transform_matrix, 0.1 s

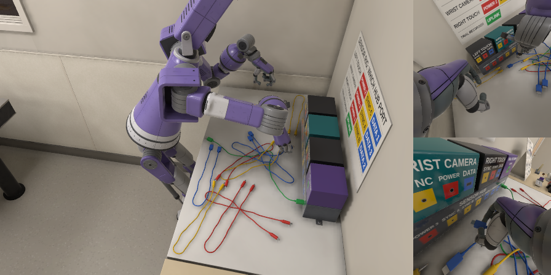R 485 -148 31, 33 3 -94, 9 -100 0, 4, tips 19 33 106, 18 60 108, 6 43 69, -10 40 61. L 421 153 169, -2 -17 -98, -89 45 -6, 14, tips 17 -26 107, 17 -68 108, 6 -43 74, -10 -40 66. Base. Camera 93 -1096 1041, 2 72 -69, 100 -6 -3
right matrix: 0.939 0.085 0.333 0.485 0.081 -0.996 0.029 -0.148 0.334 0.000 -0.942 0.031; gripper: 0.004; thumb: 0.019 0.033 0.106; index: 0.018 0.060 0.108; middle: 0.006 0.043 0.069; ring: -0.010 0.040 0.061
left matrix: -0.454 -0.891 -0.016 0.421 -0.876 0.450 -0.173 0.153 0.161 -0.065 -0.985 0.169; gripper: 0.014; thumb: 0.017 -0.026 0.107; index: 0.017 -0.068 0.108; middle: 0.006 -0.043 0.074; ring: -0.010 -0.040 0.066
base: 0.000 0.000 0.000

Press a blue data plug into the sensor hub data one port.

right matrix: 0.938 0.007 0.346 0.466 0.007 -1.000 0.001 -0.167 0.346 0.001 -0.938 0.073; gripper: 0.000; thumb: 0.021 0.055 0.092; index: 0.023 0.039 0.093; middle: 0.006 0.043 0.066; ring: -0.010 0.040 0.058
left matrix: -0.454 -0.891 -0.015 0.421 -0.876 0.450 -0.172 0.153 0.161 -0.065 -0.985 0.169; thumb: 0.017 -0.026 0.106; middle: 0.006 -0.044 0.074; ring: -0.010 -0.040 0.065
